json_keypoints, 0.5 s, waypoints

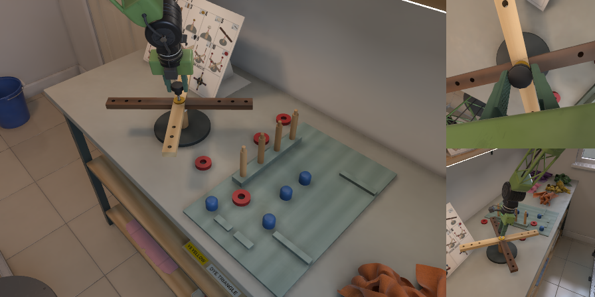R 819 92 149, 13 24 -96, 89 -46 1, 36. Base. Camera 562 -791 773, 30 66 -69, 90 -43 -2
{"arm": {"points": [803.4, 63.7, 264.7, 794.2, 104.9, 148.9, 844.0, 79.0, 149.3]}, "base": [0.0, 0.0, 0.000]}

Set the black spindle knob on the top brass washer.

{"arm": {"points": [803.7, 63.6, 247.3, 798.7, 102.6, 131.6, 839.9, 81.2, 131.9]}, "base": [0.0, 0.1, 0.000]}
